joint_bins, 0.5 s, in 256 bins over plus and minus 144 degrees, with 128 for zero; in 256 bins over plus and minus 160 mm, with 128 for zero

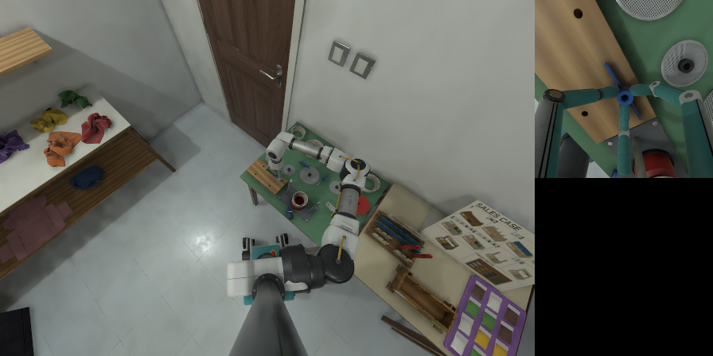R joints 84 35 -94 89 -99 84 -20, 538 -108 53, -3 -5 -100, -27 -96 6, 16, tips 0 -13 198, 13 8 199, -13 8 199. Torso joints 317. Base. Camera 90 -12 1079, 39 -3 -92, -9 -100 0

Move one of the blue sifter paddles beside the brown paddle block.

130 129 129 129 129 130 128 33 128 113 132 148 140 136 108 139 135 128 128 128 128
